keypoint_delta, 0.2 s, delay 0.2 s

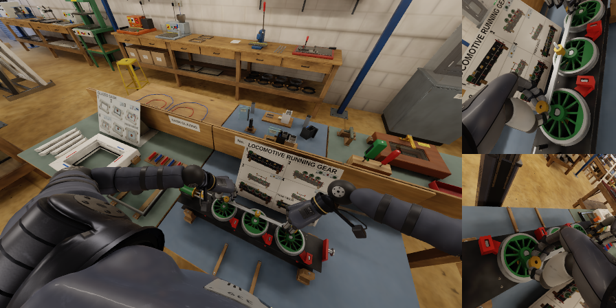R 233 609 178, 0 100 0, -96 0 -29, 17, tips 16 29 124, 24 61 125, 6 60 125, -10 43 56, -22 42 51. L -21 611 297, -2 100 1, -96 -1 -30, 17, tips 15 -31 124, 24 -63 125, 6 -62 124, -10 -41 57, -21 -41 52. Base. Camera 771, 0 74 67, 100 0 0

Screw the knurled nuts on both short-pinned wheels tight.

R499500499487500484517500519t502520494i498489496m500492497r500500500l501500500 L498500500518500519489500483t502481494i499508498m500508497r499497498l500500500 B500500500
